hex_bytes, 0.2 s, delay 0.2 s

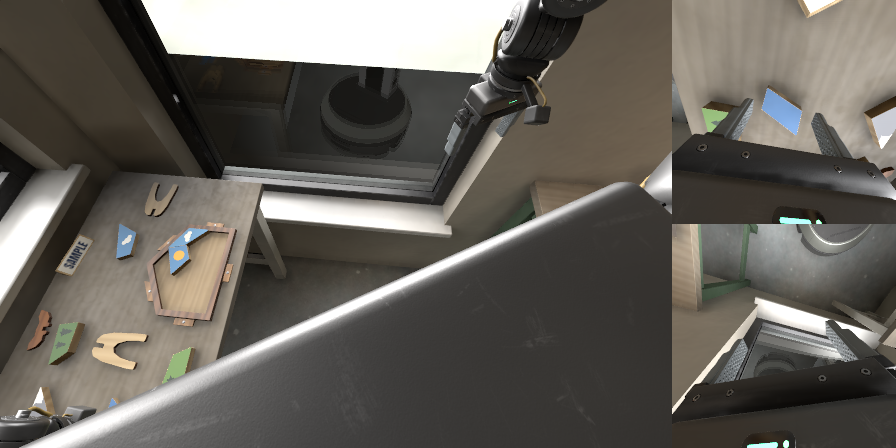R 274 450 428, 0 100 0, -92 0 -40, 110. L -458 732 -74, 0 100 0, -98 0 18, 82. Base. Camera 778, 0 88 47, 100 0 0

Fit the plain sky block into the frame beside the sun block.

800800800800800800000801800866800800800403800800800
